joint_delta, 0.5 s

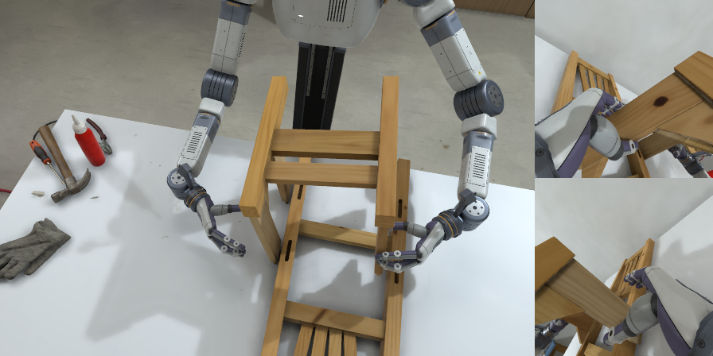R joints 30 7 -2 54 101 -58 -8, 668 -86 929, -4 100 -1, 100 4 1, 96, tips 16 -11 123, 21 104 125, 4 105 125, -13 106 121, -28 104 103. L joints 35 42 -35 64 141 -45 -10, 657 241 981, 3 -99 -15, -100 -3 0, 62, tips 14 -11 124, 20 -90 128, 4 -86 126, -13 -87 122, -28 -87 110. Torso joints 754. Base. Camera 1133 70 1887, -54 -12 -83, -22 98 0

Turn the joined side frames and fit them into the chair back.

R491451484509478542495480t499514501i500489501m500490500r500490500l500494503 L496502500513499514505485t508447479i500517500m501518496r500504500l500499500 B500500500
